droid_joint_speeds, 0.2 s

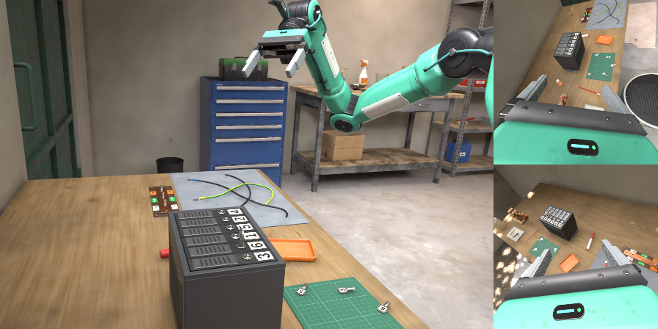R joints 3 60 35 124 -91 85 -2, 494 -440 378, 67 41 -62, 48 -87 -7, 102. L joints 42 44 -13 117 -87 86 -52, 561 210 361, 27 -76 -59, -91 0 -42, 110. Torso joints 673. Camera 936 331 422, -44 -85 -28, -89 45 4

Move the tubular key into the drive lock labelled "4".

[0.28, 0.34, -0.77, 0.21, -0.38, -0.40, 0.71, 0.14, 0.00, 0.00, 0.00, 0.00, 0.00, 0.00, 0.00, 0.00, 0.000]
